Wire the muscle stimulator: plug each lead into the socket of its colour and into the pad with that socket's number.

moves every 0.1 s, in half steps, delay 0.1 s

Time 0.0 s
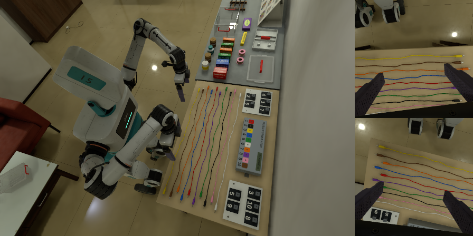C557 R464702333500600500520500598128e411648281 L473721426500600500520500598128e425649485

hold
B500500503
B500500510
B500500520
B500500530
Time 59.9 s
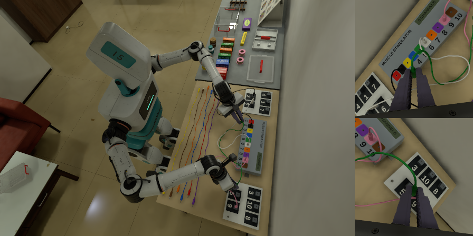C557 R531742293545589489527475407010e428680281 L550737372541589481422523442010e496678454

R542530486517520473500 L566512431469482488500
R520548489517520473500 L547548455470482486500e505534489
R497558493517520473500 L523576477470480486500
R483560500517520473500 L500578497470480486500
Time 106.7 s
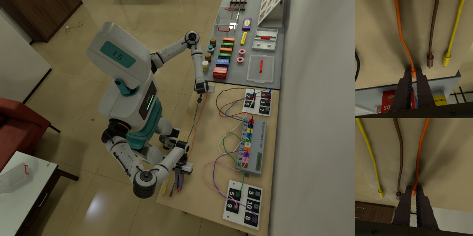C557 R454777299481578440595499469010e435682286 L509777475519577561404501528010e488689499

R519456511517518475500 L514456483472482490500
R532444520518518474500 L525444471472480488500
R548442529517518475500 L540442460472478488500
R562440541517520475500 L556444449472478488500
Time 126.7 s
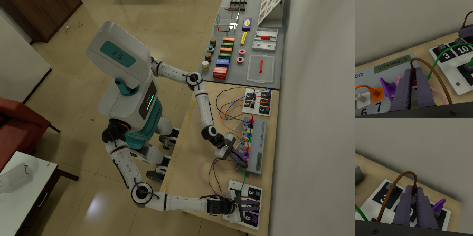C557 R552765274577563506507502400010e429702280 L546759325565564459447500415010e489701425

R500516500 L499516502
R498520499500500503500 L499522502502500501500
R497532500500498507500 L499530502502500504500
R494546501499500509500 L499534504504500505500
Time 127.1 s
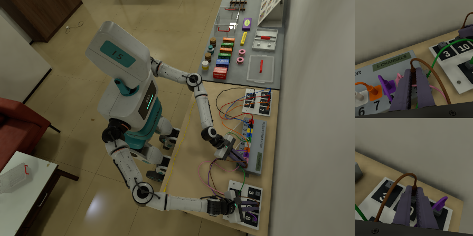C557 R552767275577564507507502400010e429704280 L546762325565564459447500415010e489702425

R490556500499500512500 L499538504504500508500
R490560500 L499542504506498509500
R488558499500498514500 L498540506
R488560499
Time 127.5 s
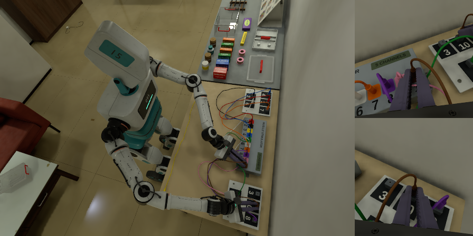C557 R552769275577563506507501400010e430706281 L546763325565564459447500416010e488703424

hold
hold
R493540500499500512500 L499528504504500508500
R496524499498500506500 L500516503504498505500
R498510499500500503500 L500506500502498504500
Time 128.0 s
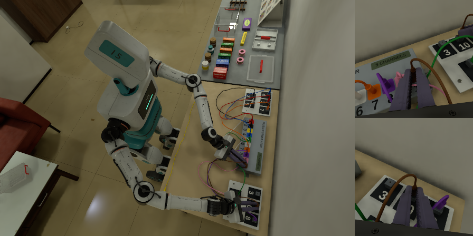C557 R552769275577563506507501400010e430705281 L546763325565563458446500416010e488704425

R500498500500498503500 L500500500
R500496500 L500498500502500501500
R500496500500500500500
hold
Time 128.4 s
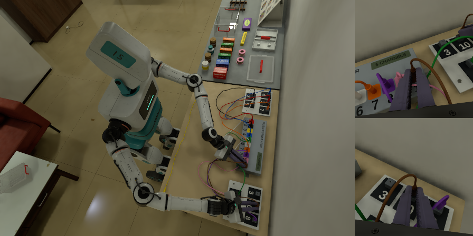C557 R552769275577564507508501400010e429705280 L546763325565564459447500415010e489703425

hold
R500496500500500500510 L500498500498500499510
R500496500500500500509 L500498500498500499509
hold
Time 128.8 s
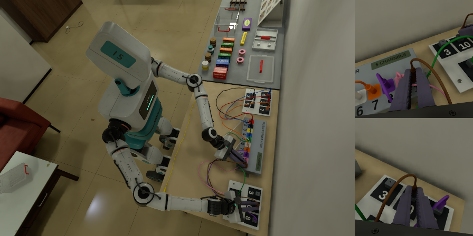C557 R552769275577564506508501400010e429704280 L546763325565564459447500415014e489703425

R500498500
R498502499 L500502503
R490498500 L493496507
R478488499499500502500 L482486515502500501500e510478517
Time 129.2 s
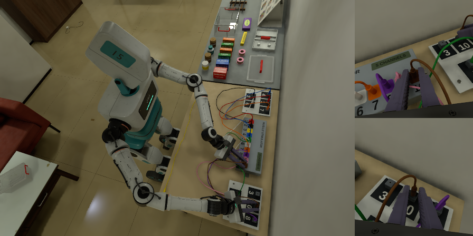C557 R552768274577564506508501400019e428704280 L546763325565564459447500415019e489702426

R463476501491494509500 L473476525511508505500
R450466502485486518500 L466468537523514509500
R437460502484484523500 L457460561528518510500
R428460505483484525500e467448484 L449458579529518511500
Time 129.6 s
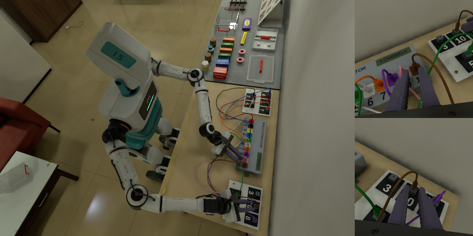C557 R544762275571570506514494401019e422695275 L539757332560571462441507420019e493693433

R424462508483484525500 L451462590529518511500
R421464511483484525500 L455470595529518511500
R420470512483484525500 L459476601529518511500
R421472515483482525500 L461480604529518511500
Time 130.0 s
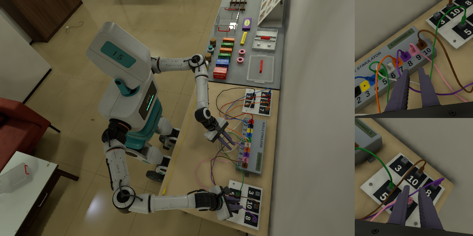C557 R529754276559581503525486404019e415688273 L530750349551581469431517430019e495684444

R420476517483482525500 L464486604528518512500
R417480517483484525500 L465490605528516512500
R417484517483484525500e472474498 L467492606529516511500
R417488517483484525500e477478498 L467492606529518511500e490474559
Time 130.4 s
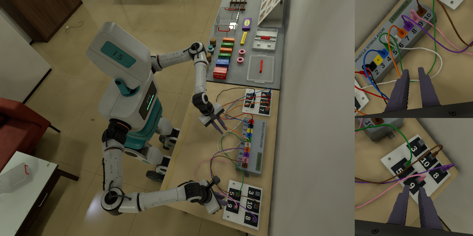C557 R509748280542591497542478412019e405682271 L521746375540590482420525446019e496677463

R416490519482484526500 L468496607529518511500
R415492521482484526500 L468498607529518511500
R416494519483484525500 L468500607531518512500
R416496519484484526500 L468500607529516511500
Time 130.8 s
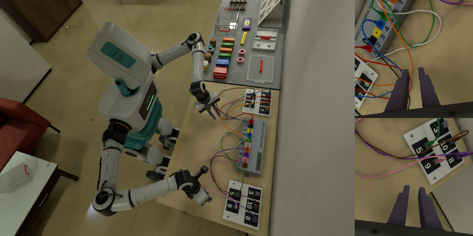C557 R493746283528595489554475420019e401680271 L515745395533594495412528462019e494674474

R416500519483484527500 L468504607529516511500
R416502519482484526500 L467506609529518511500
R416506519483484525500e487492501 L468508607529518511500e481494548
R415508521483484525500 L468510607530516509500
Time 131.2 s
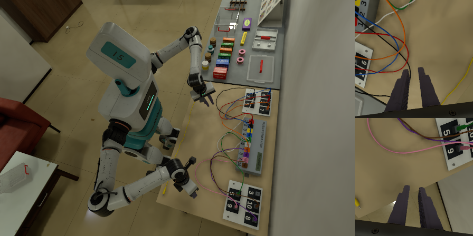C557 R472746287511597477569476432019e396679270 L507745422525596513405527482019e489673489

R416512519483484525500 L468514607530516509500
R417516517483484525500 L470518606529518511500
R419522518484484526500 L469524603529518511500
R421530518484484526500e515498503 L469530603529516511500
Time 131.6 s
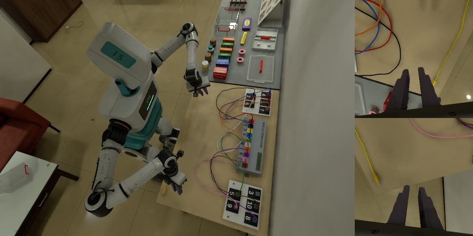C557 R454748291499594465581480444019e395680270 L500749445521593530402522501019e484675500

R425540516483484525500e525494506 L471540600529516511500
R431546515481486523500 L472548593529518511500
R442558513483486525500 L476560576529518511500e501526508
R456568511483484525500 L483566556529518511500
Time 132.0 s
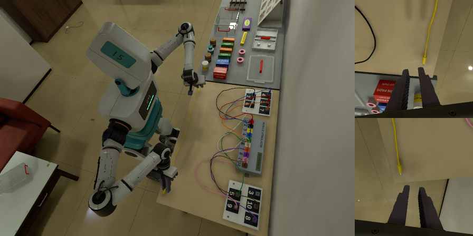C557 R438758295487586451589489456019e404679271 L493758466520586547402512518019e482681506

R474562506483484525500 L490560532528518510500
R488548504485486521500 L495546514526516508500
R497526500491492513500 L499524504517510504500
R500510500 L500508500
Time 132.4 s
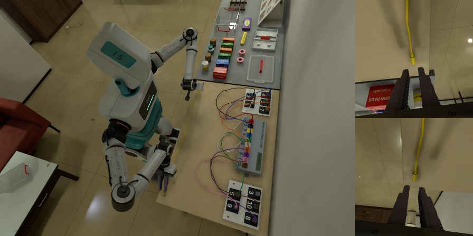C557 R433770296480577439595500468019e421683276 L491770472521577561405501531019e488686498

hold
hold
R500512503503498500500 L501512498499498502500
R502524504 L500526497
